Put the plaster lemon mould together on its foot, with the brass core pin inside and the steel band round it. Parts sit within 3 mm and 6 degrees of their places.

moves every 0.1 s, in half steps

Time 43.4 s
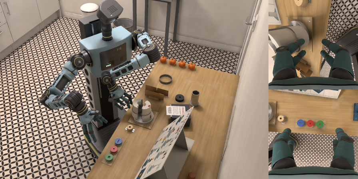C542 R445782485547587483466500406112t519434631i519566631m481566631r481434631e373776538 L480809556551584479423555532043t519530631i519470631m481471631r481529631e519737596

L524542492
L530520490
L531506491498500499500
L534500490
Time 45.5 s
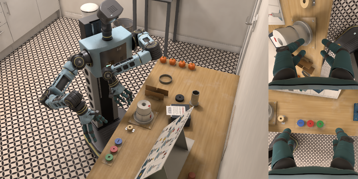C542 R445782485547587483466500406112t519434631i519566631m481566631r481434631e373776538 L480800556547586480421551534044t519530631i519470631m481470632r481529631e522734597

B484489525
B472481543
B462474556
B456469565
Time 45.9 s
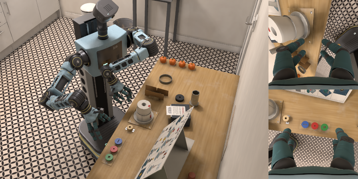C542 R451782490548587488477500403112t519434631i519566631m481566631r481434631e372776536 L478800565549586486418551525044t519530631i519470631m481470632r481529631e514734610

B455468569
B457469567
B461472559
B469478547
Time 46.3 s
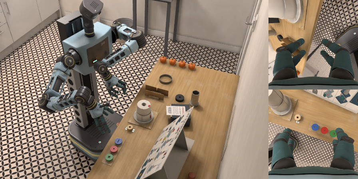C542 R457782501550587498496500400112t519434631i519566631m481566631r481434631e373776530 L470800579551586495414551509044t519530631i519470631m481470632r481529631e498734631

B480486531
B491494514
hold
L504500501
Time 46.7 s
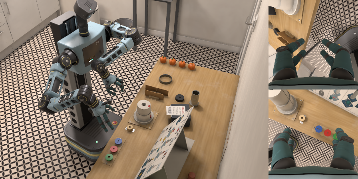C542 R459782504550587500501500400112t519434631i519566631m481566631r481434631e374776528 L467800583551586498414551504044t519530631i519470631m481470632r481529631e492734636

hold
hold
hold
hold
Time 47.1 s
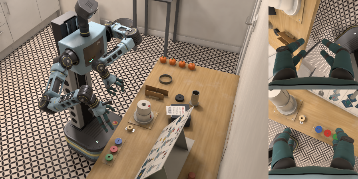C542 R459782504550587500501500400112t519434631i519566631m481566631r481434631e373776529 L467800583551586498414551504044t519530631i519470631m481470632r481529631e492734636

hold
hold
hold
hold
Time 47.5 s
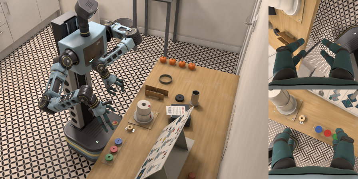C542 R460782504550587500501500400112t519434631i519566631m481566631r481434631e373776529 L467800583551586498414551504044t519530631i519470631m481470632r481529631e492734636

L523496518494494500500t500512500i500489499m500488499r500512500
L550492532487486501500t500524500i500477499m500477499r500524500
L582484553480476503500t500531500i500469500m500469500r500532500
L603476566476470506500r500524500
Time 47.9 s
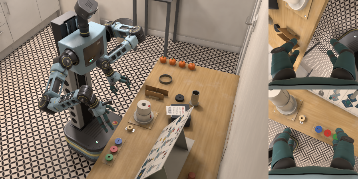C542 R460782504550587500501500400112t519434631i519566631m481566631r481434631e373776529 L476799588550586496414550493095t519557632i519446632m481446632r481554632e498733642

L615470574474468505500e585480619
L620466577474468505500m500495499e576482630
L622466577474468505500e566486639
L624470578474466505500e556496644
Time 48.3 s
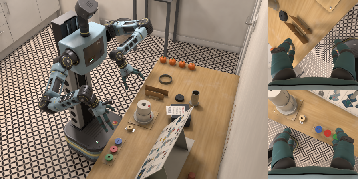C542 R460782504550587500501500400112t519434631i519566631m481566631r481434631e373776529 L495794599548587491415544471110t519563631i519437631m481437631r481563631e511730662

L623476580474466507500e544506648
L625480581474466507500e532514650
L623488580474466507500e520524647
L624496578472466506500e508530640
